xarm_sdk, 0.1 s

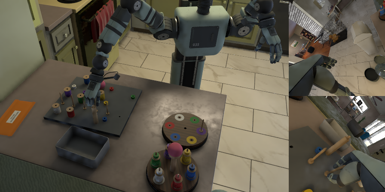R 449 -569 48, 7 2 -100, 86 -52 5, 9, tips 13 24 104, 13 54 105, 5 37 62, -8 34 55. L 447 166 280, 0 0 -100, -96 -29 0, 81, tips 13 10 103, 18 -89 104, 3 -89 105, -11 -90 102. Base. Camera 1383 -436 910, -75 7 -66, 9 100 0
right.set_servo_cartesian([449.1, -569.4, 48.2, 177.1, -2.8, 59.1])
right.set_gripper_position(92)
right.move_thumb(13.1, 24.2, 104.4)
right.move_index(12.9, 54.4, 105.1)
right.move_middle(5.4, 36.7, 62.1)
right.move_ring(-8.3, 33.7, 55.1)
left.set_servo_cartesian([446.8, 165.9, 280.2, 180.0, -0.1, -73.0])
left.set_gripper_position(850)
left.move_thumb(12.6, 10.3, 103.3)
left.move_index(17.7, -89.0, 104.3)
left.move_middle(3.4, -89.5, 105.3)
left.move_ring(-10.6, -90.1, 102.1)
base.move(0.0, 0.0, 0.0)

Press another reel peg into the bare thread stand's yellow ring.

right.set_servo_cartesian([449.3, -569.4, 33.9, 177.0, -2.8, 59.1])
right.set_gripper_position(66)
right.move_thumb(13.1, 26.2, 104.5)
right.move_index(12.9, 53.4, 105.1)
right.move_middle(5.4, 36.7, 62.2)
right.move_ring(-8.3, 33.7, 55.2)
left.set_servo_cartesian([446.2, 166.5, 280.3, 180.0, -0.2, -73.0])
base.move(0.1, 0.0, 0.0)
